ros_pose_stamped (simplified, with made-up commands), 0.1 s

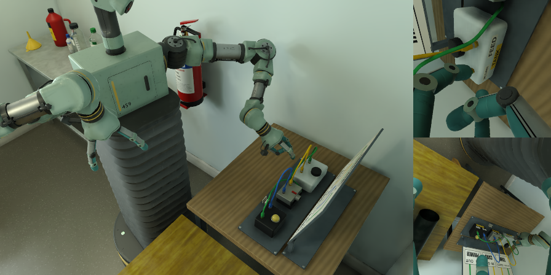R 338 -185 1277, -15 22 -96, -20 95 25, 142, tips 0 -82 147, 71 41 147, -71 41 147. L 486 436 915, 61 36 -71, -36 -68 -65, 34, tips 0 -29 102, 20 -11 147, -20 -11 147. Base. Camera 1003 -361 1890, -58 43 -69, 63 78 -4
right_pose: {position: {x: 0.3384, y: -0.1852, z: 1.2772}, orientation: {x: 0.109, y: -0.985, z: -0.119, w: 0.063}}
right_gripper: {position: 0.1421}
right_thumb: {thumb_x: 0.0000, thumb_y: -0.0818, thumb_z: 0.1467}
right_index: {index_x: 0.0707, index_y: 0.0408, index_z: 0.1467}
right_middle: {middle_x: -0.0707, middle_y: 0.0408, middle_z: 0.1467}
left_pose: {position: {x: 0.4856, y: 0.4359, z: 0.9147}, orientation: {x: -0.879, y: 0.284, z: -0.254, w: 0.285}}
left_gripper: {position: 0.0338}
left_thumb: {thumb_x: 0.0000, thumb_y: -0.0287, thumb_z: 0.1022}
left_index: {index_x: 0.0199, index_y: -0.0113, index_z: 0.1469}
left_middle: {middle_x: -0.0201, middle_y: -0.0114, middle_z: 0.1466}
base: {forward: 0.0000, left: 0.0000, turn_left: 0.000}

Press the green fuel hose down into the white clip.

right_pose: {position: {x: 0.3384, y: -0.1849, z: 1.2775}, orientation: {x: 0.109, y: -0.985, z: -0.120, w: 0.063}}
left_pose: {position: {x: 0.4991, y: 0.4082, z: 0.9114}, orientation: {x: -0.931, y: 0.185, z: -0.241, w: 0.203}}
left_gripper: {position: 0.0341}
left_index: {index_x: 0.0198, index_y: -0.0114, index_z: 0.1469}
left_middle: {middle_x: -0.0198, middle_y: -0.0111, middle_z: 0.1460}
base: {forward: 0.0000, left: 0.0001, turn_left: 0.000}
